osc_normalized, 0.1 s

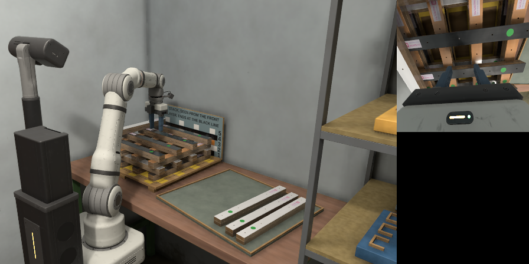R 552 179 197, 0 0 -100, -13 -99 0, 52. Base. Camera -692 -918 694, 79 54 -30, 57 -82 2

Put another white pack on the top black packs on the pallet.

[-0.028, -0.141, -0.016, -0.008, -0.002, -0.009, 0.05, 0.000, 0.000, 0.000]
